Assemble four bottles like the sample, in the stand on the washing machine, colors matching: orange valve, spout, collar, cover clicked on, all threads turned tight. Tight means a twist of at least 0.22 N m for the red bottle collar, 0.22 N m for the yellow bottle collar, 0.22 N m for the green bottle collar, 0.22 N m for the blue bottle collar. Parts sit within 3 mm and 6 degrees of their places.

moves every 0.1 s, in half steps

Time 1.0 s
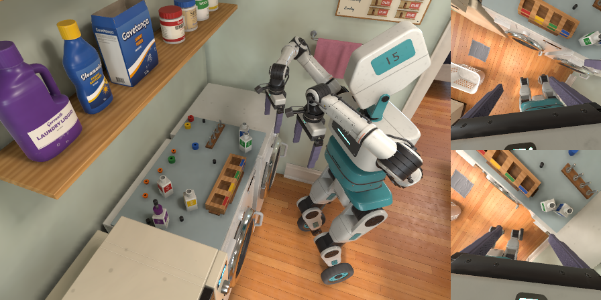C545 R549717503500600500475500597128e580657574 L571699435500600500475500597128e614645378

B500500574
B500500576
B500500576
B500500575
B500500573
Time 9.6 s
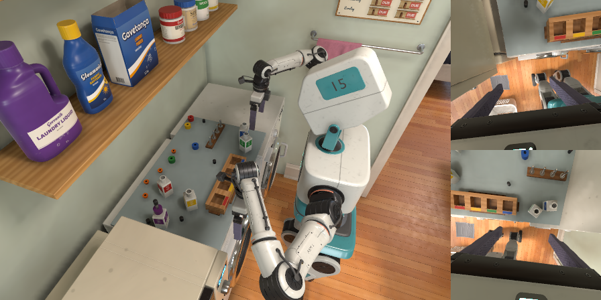C545 R532715511497600503538498592128e598656548 L512726381500600500532500595128e530676310

R511488540503512505500e534496504
R513486543506512506500e538496502
R514486545506514506500e540496502
R518486547504516507500e544500505
R520488548502518508500e549502505
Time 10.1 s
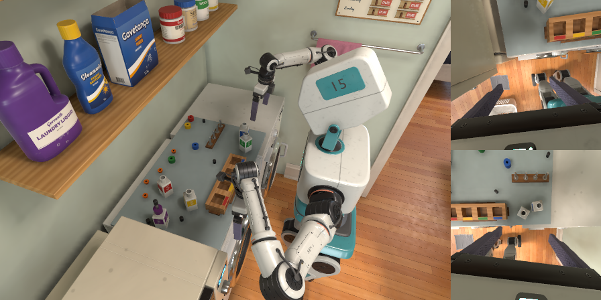C545 R536712523492599507550498586128e609656549 L512726381500600500532500595128e530676310

R523488549501518506500e550504504
R526488550501518506500e550508504
R528492549500518509500e553514504
R528496546499518510500e553518504
R529498543496516509500e550524504
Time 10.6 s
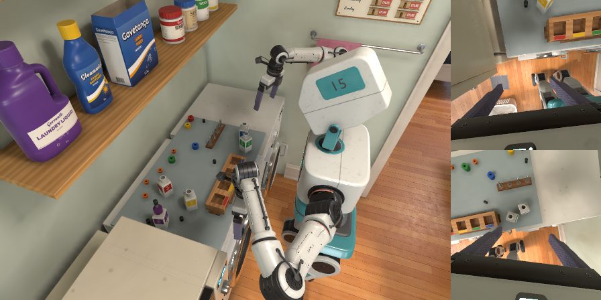C545 R544709536485598508565503576128e624659550 L512726381500600500532500595128e530676310

R527502540495516507500e549528505
R527506535495516507500e545532507
R524510530493514508500e542534506
R521514525492512509500e538540506 L500500500
R517516518492508509500e532546507
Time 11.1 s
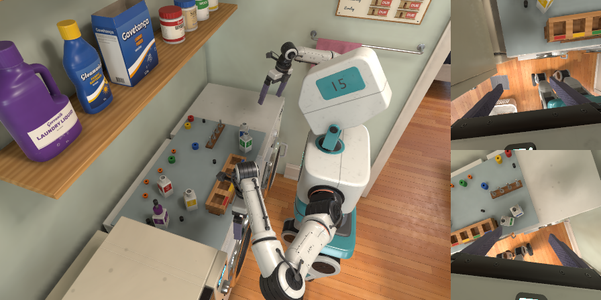C545 R551711546477597504574515566128e637670552 L512726381500600500532500595128e530676310

R510520510491506508500e524548510
R505522504489506509500e515548510
R499522498489502509500e510548510
R493522492491498508500e501546511
R488522486491496508500e493546511
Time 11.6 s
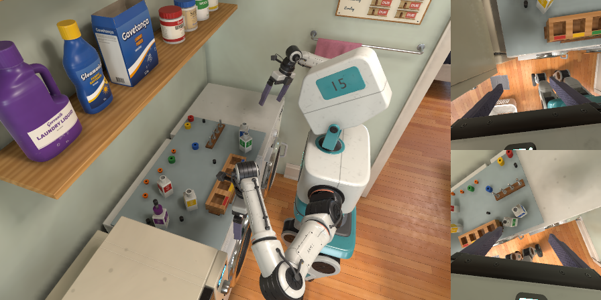C545 R551717546468595495573528562128e641684555 L512726381500600500532500595128e530676310

R481520479491494508500e486546512
R476516474492492507500e478544515
R473514469496490505500e469540515
R470512464497488506500
R467508461498488505500e463528512
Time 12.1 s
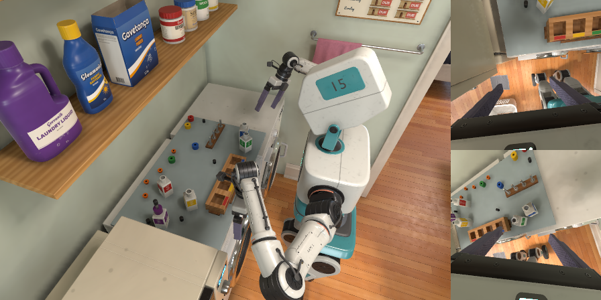C545 R545721539463592487567536565128e635695559 L512726381500600500532500595128e530676310

R467502461500486504500e454524512 Le501496502
R466498460503484505500e453514510
R465494455506482506500e452504509 Le501498502
R469494458506484503500e456494507 Le501498502
R474492462509484504500e457490506 Le501500502
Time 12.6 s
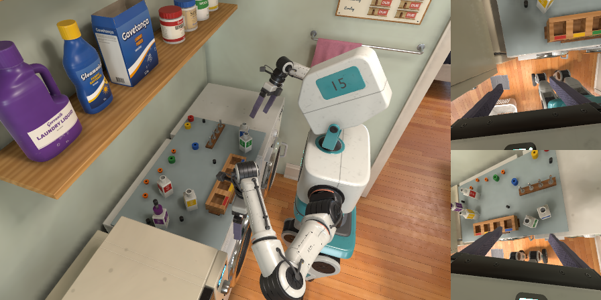C545 R536722528461591483555537575128e622698561 L512726381500600500532500595128e531675310

R477492463511484503500e460486502
R479492466511486503500e461482499
R481490470514488504500e465478499
R483488473515488503500e467472498
R484488477514488501500e470466496
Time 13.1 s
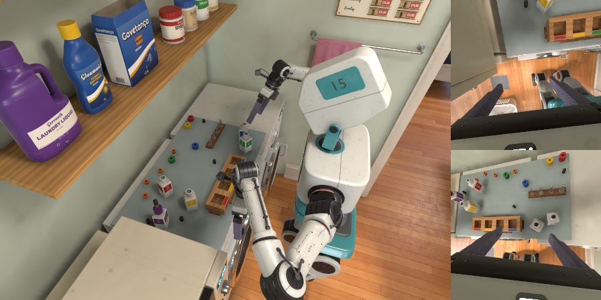C545 R529719518461592490542527586128e611692562 L512726381500600500532500595128e531675310

R487490482514490501500e474468494
R489490485515492503500e478470494
R491490489515494503500e483470494
R492490491515494503500e483466491
R493490492514494501500e486468492
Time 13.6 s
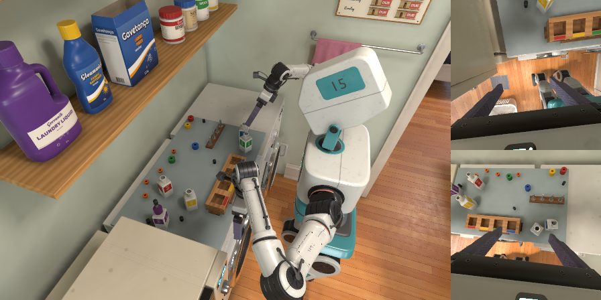C545 R526716514460592501535514593128e605683560 L512726381500600500532500595128e531675310

R495490496513496502500e491472492
R496492498513498502500e492476493
R497492499512498500500e492478493
R497492499509498500500e494480494
R498494501507498501500e497484495
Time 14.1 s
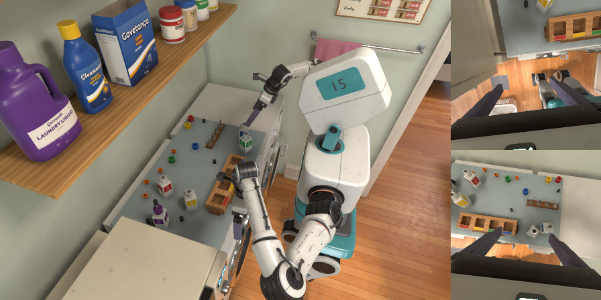C545 R525714514459591510533504594128e602676558 L512726381500600500532500595128e531675310

R498496501505500502500
R498496501505500502500
hold
hold
hold
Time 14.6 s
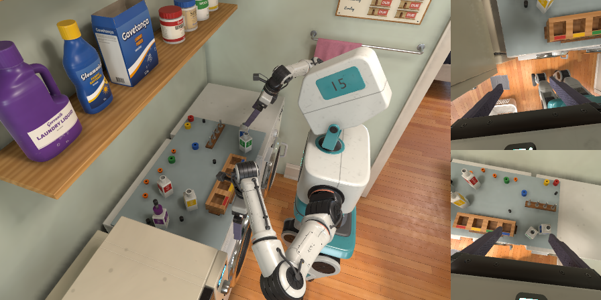C545 R525713514459590514532500595128e601675557 L512726381500600500532500595128e531675310

R499508507498508492460e496492498
R497520515494518485460
R493544525491528480460
R493570529488536475500
R492586530484538472500
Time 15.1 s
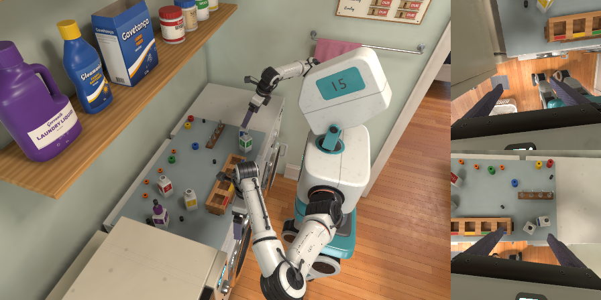C545 R524722519476596514551500586109e596675556 L512726381500600500532500595128e531675310

R492594530483538475466
R494592526483536478500e480526502
R494580522483532482500
R494558515487522489500
R496536509492514493500
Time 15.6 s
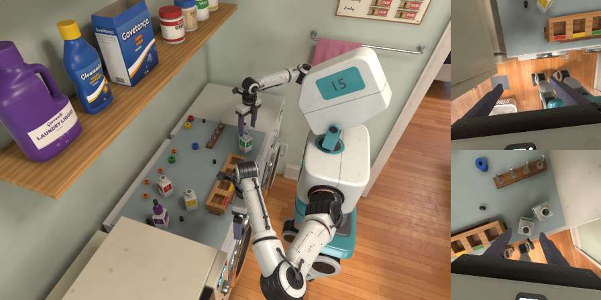C545 R522745525499600502575500567075e590682557 L512726381500600500532500595128e531675310

R498516504
hold
hold
R500498500500500500500
hold
R500502500
